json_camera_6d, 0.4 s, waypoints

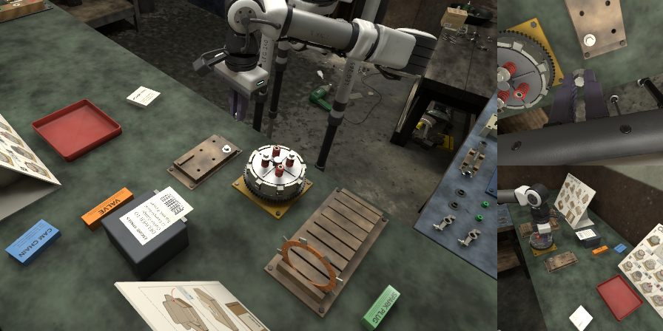R -23 -119 729, -7 67 74, -68 -57 46, 11. Base. Camera 610, 7 -67 -74
{"arm": {"position": [-0.023, -0.119, 0.729], "rotation": [-0.730, 0.470, -0.496, -0.680, -0.575, 0.456], "gripper": 0.011}, "base": [0.000, 0.000, 0.000]}

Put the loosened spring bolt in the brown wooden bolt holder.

{"arm": {"position": [-0.061, -0.123, 0.760], "rotation": [-0.974, -0.208, 0.091, 0.214, -0.714, 0.667], "gripper": 0.000}, "base": [0.000, 0.000, 0.000]}
